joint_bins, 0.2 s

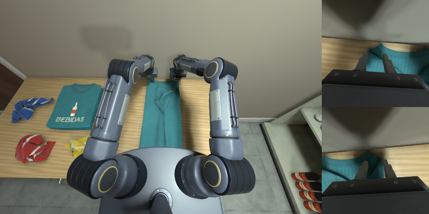R joints -2 75 8 53 -43 43 31, 699 -115 852, 29 -1 -96, -2 -100 0, 40. L joints -17 79 -19 49 -6 40 15, 702 78 852, 29 0 -96, -2 -100 0, 40. Torso joints 594. Base. Head 0 60. Camera 41 0 1590, 49 0 -87, 0 -100 0

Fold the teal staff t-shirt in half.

128 128 128 128 128 127 128 94 128 129 128 127 128 128 128 92 128 128 128 128 128 128
